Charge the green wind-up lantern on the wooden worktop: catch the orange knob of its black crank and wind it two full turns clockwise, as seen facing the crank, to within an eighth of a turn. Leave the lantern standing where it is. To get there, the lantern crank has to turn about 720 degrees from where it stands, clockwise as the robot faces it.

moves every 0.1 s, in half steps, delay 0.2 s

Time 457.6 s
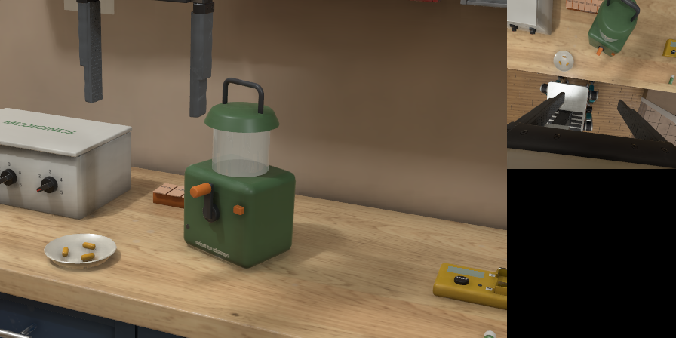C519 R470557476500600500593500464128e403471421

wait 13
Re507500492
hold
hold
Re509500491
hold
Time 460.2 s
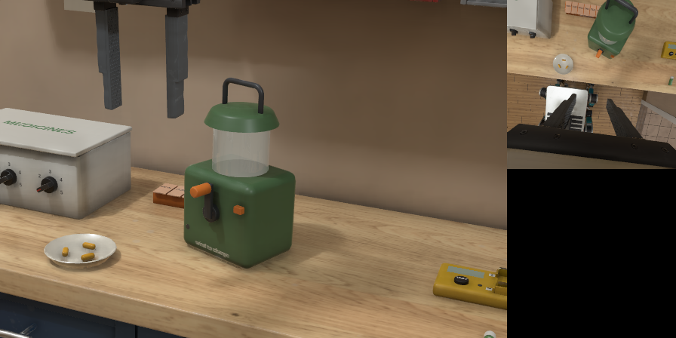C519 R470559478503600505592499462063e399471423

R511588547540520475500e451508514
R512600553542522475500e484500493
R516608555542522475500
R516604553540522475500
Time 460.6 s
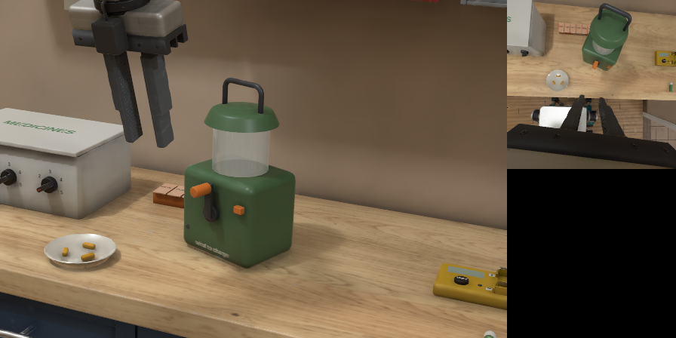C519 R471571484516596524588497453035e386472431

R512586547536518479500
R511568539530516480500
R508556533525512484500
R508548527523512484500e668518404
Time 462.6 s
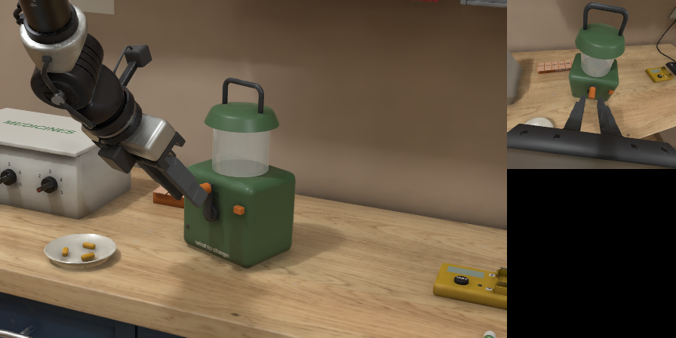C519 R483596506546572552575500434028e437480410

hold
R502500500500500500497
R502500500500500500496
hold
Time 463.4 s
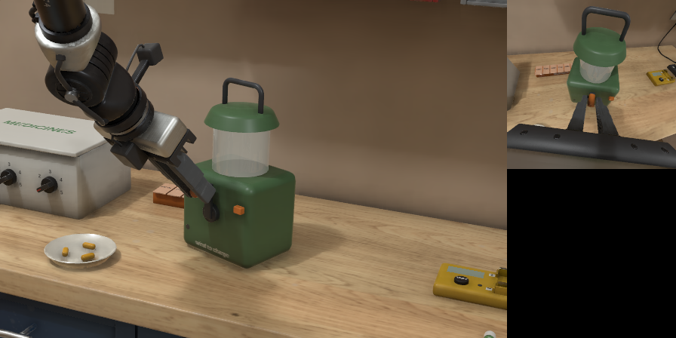C519 R486596509546572552575500434021e439481412

R500500500500500500497
hold
hold
hold
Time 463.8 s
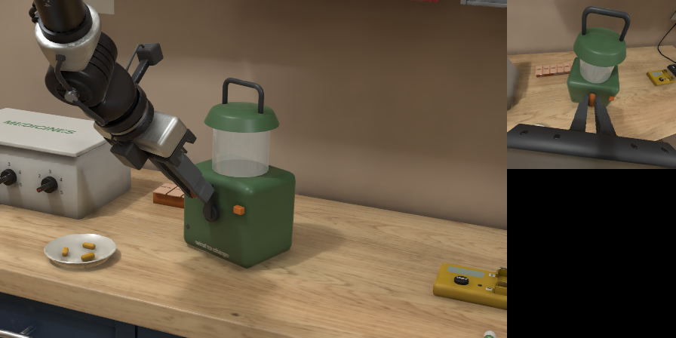C519 R485596509546572552575500434016e439481412

hold
R515502487
R530504474
R541508465e517512465
R539510465e523516464
R530518474e530522470
R521526482e540526477
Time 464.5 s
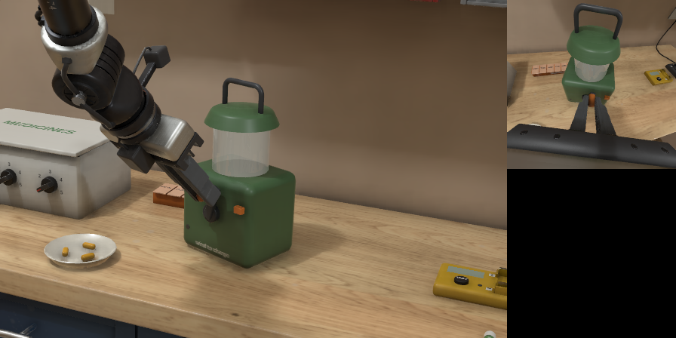C519 R489596506546572552575500434016e440482410

R513540487e553538484
R507554492e565548489
R498564498
R492568505
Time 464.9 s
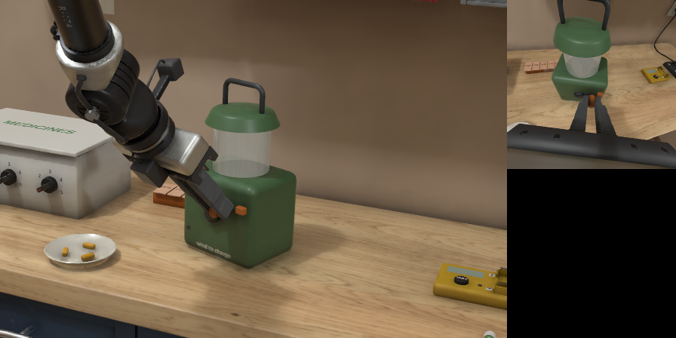C519 R493600503546572552575500434016e446486405

R481570513
R475566518
R470558524
R466546526e546550532
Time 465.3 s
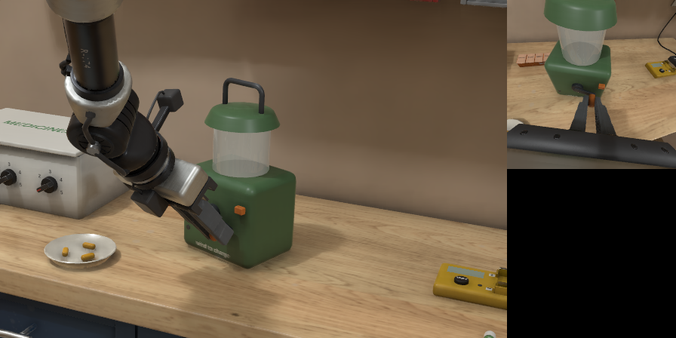C519 R493609503547572552575499434016e458496405

R464530531
R459514535
R457502539
R457492539
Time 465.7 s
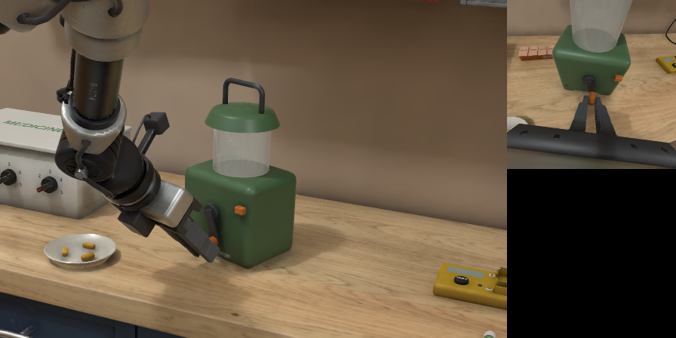C519 R487618507547571552575500434016e466504410

R461486533
R468482528e490488525
R479472518
R487460513
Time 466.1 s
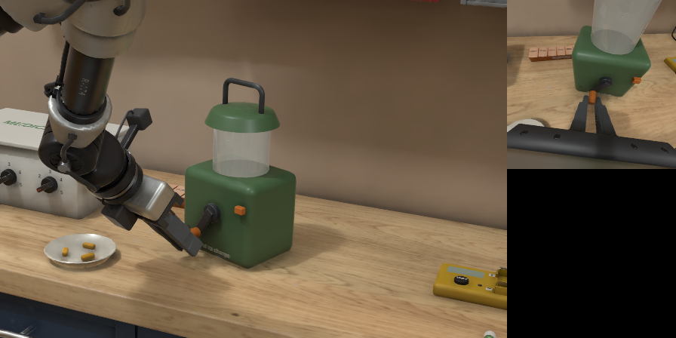C519 R482618512546572552575500434016e466503417

R493446508
R500436502
R508432495e438438473
R515430489
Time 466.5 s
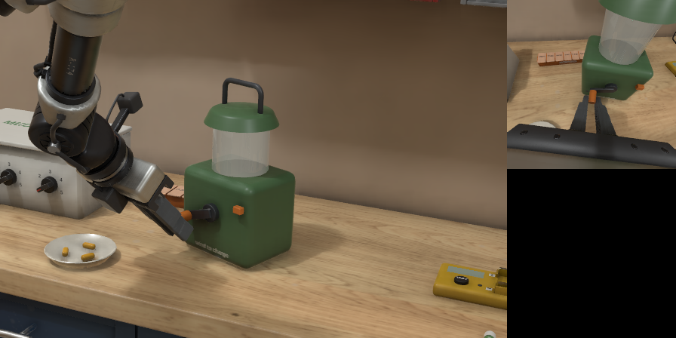C519 R478612515546572552575500434016e461499418

R523436482
R530442478
R534456472
R538470469
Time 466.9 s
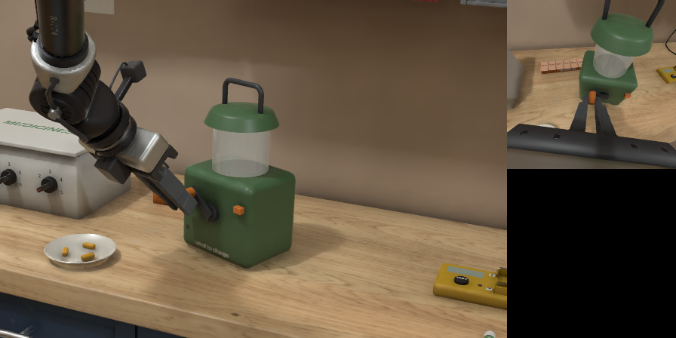C519 R480602514546572552575500434016e451489414

R541486463e487494463
R545498461e503506460
R543506461
R539512467
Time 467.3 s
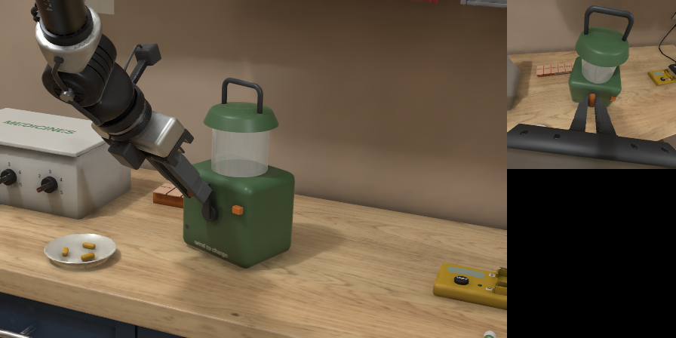C519 R485596509546572552575500434016e443483410

R530518474
R521528482
R513542487
R507554492
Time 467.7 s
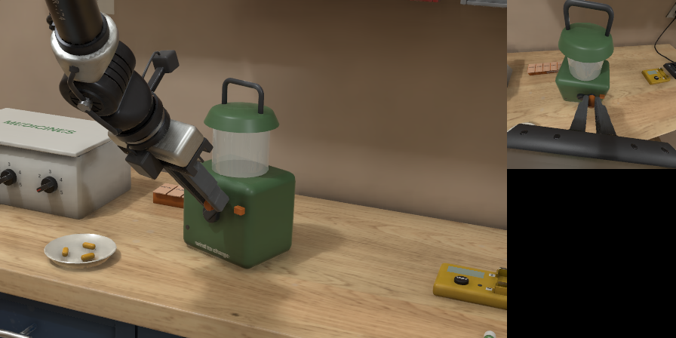C519 R491597504546572552575500434016e445485405

R498564498e575564492
R492568505
R483568513
R475566518
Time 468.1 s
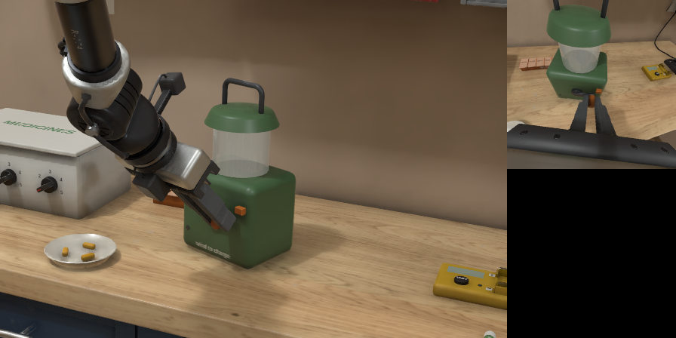C519 R493605502547572552575499434016e454492402

R470558524
R466546526
R464530531e533538537
R459514533e519522540
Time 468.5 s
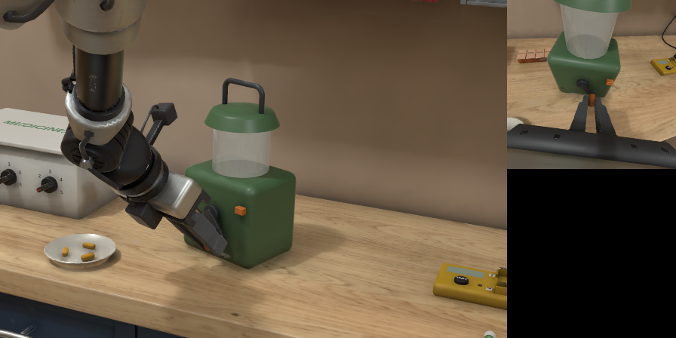C519 R491614504547572552575499434016e464503405

R457502537
R455494539
R461488535
R470482528
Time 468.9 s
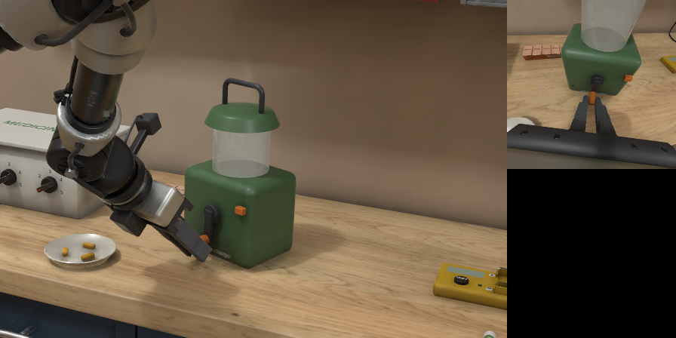C519 R484618510546572552575500434016e469507411

R478470520
R487458513e472466500
R493446508
R500438502
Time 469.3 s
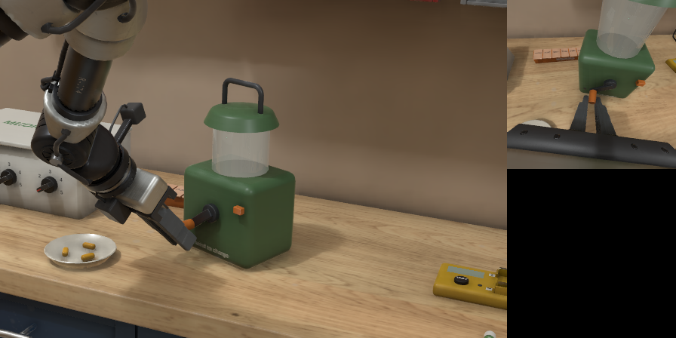C519 R479616514546572552575500434016e467505416

R508432495
R517430489e436438467
R523434482
R530442478
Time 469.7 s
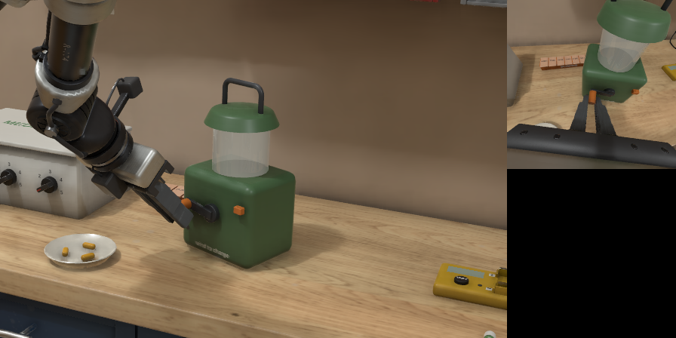C519 R478607515546572552575500434016e460497414

R532456474
R532470472
R526484478
hold
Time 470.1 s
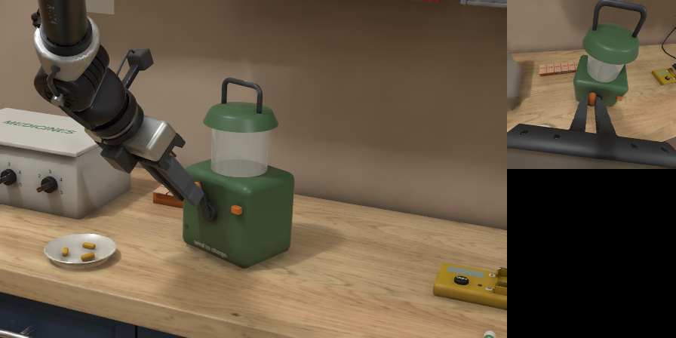C519 R482598512546572552575500434016e449488409

hold
hold
hold
R500500500502500500534
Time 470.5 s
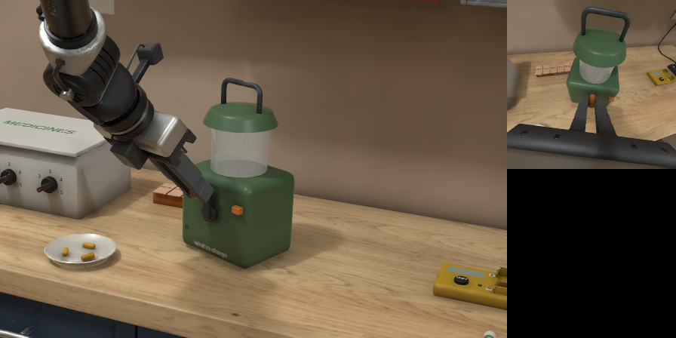C519 R485596509546572552575500434016e447486406

hold
hold
R500500498500500500500
R498500496
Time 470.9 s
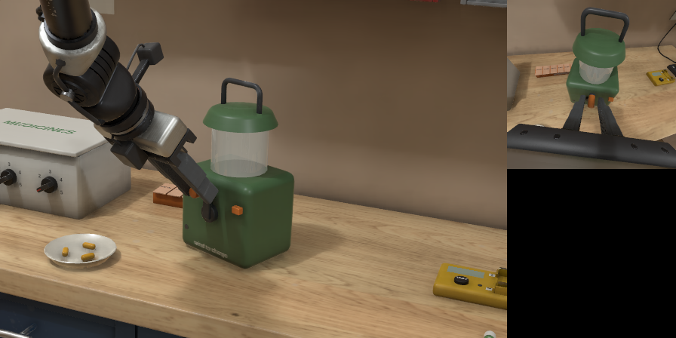C519 R486596509546572552575500434031e447487406

R489500485
R474498472e482490479
R457492453e461480463
R445484438e437470451
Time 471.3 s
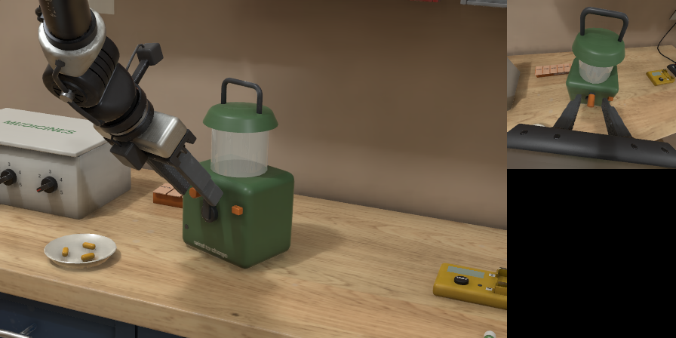C519 R485596508546572552575500434050e447486406

R447480438
R461486457
hold
hold
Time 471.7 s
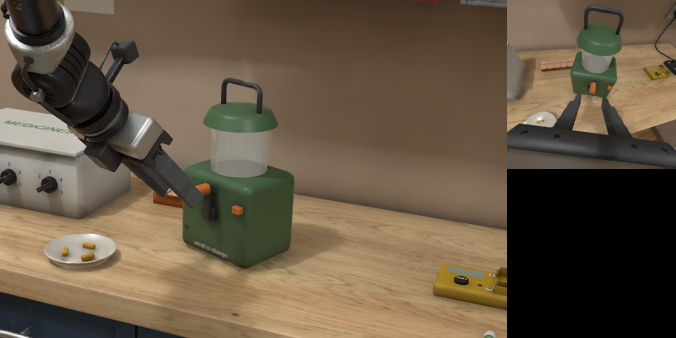C519 R478594500546571552575500434050e439482399

hold
hold
hold
R495470492e444476494
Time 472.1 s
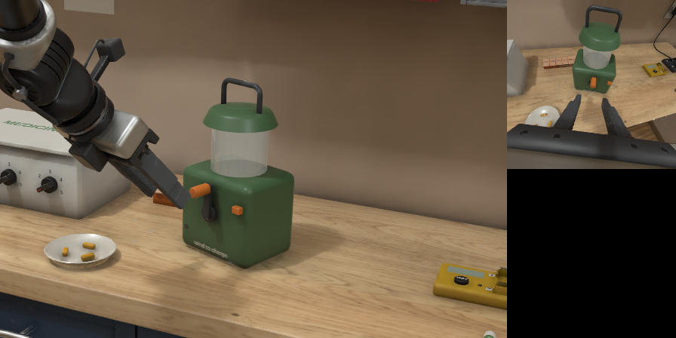C519 R475593497546572552575500434050e435481397

R487442483e408468475
R480422474e383466457
R476420474e404486437
R479436480e440500441
hold
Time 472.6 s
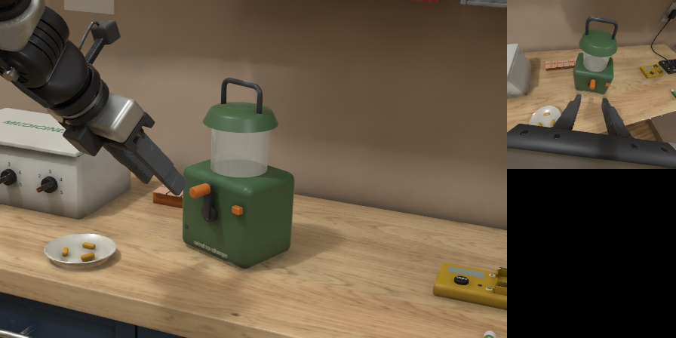C519 R474586495546572552575500434050e424477394

R494482496
hold
hold
hold
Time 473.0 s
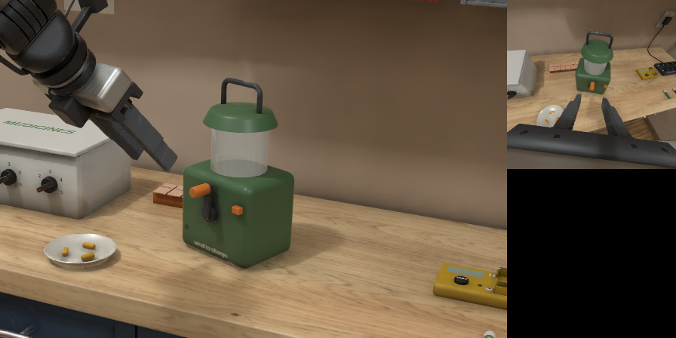C519 R471578493546572552575500434050e416477387

hold
hold
hold
hold
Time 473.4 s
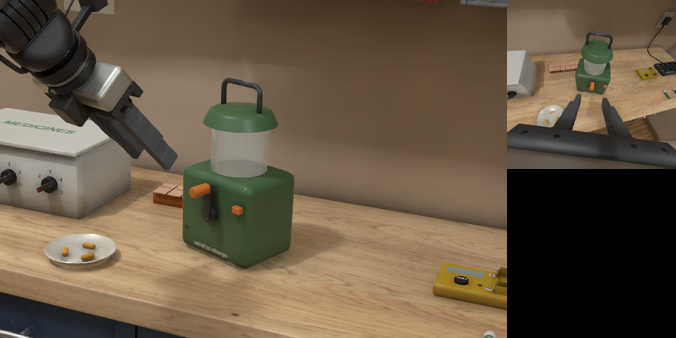C519 R471578493546572552575500434050e416477387

hold
hold
hold
hold
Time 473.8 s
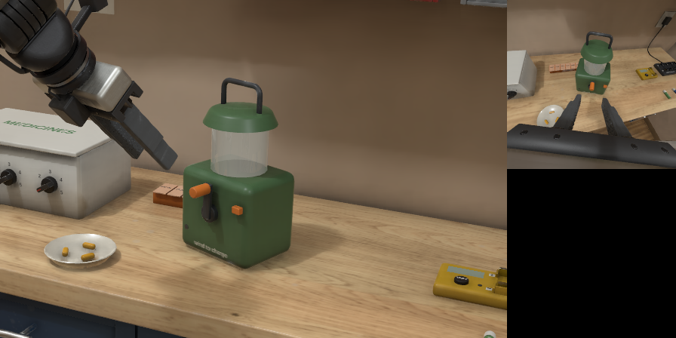C519 R471578493546572552575500434050e416477386

done
